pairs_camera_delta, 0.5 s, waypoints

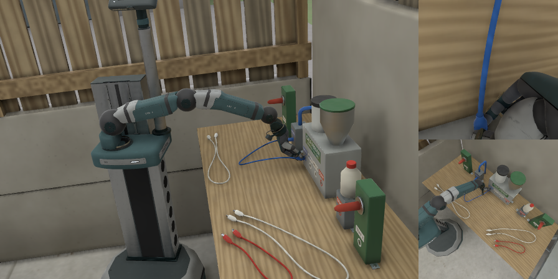R 400 76 1886, 78 58 -25, -5 46 89, 1, tips 17 37 123, 16 61 125, 6 45 62. Base. Camera 1780, -11 -90 -42

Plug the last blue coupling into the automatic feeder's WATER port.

position x=+13 y=-5 z=-3 rotation rx=+0.0 ry=+0.3 rz=-0.9 grip=-1 thumb thumb_x=+3 thumb_y=+36 thumb_z=-21 index index_x=+8 index_y=-39 index_z=-23 middle middle_x=+0 middle_y=+0 middle_z=+0 | base forward=+0 left=+0 turn_left=+0.0
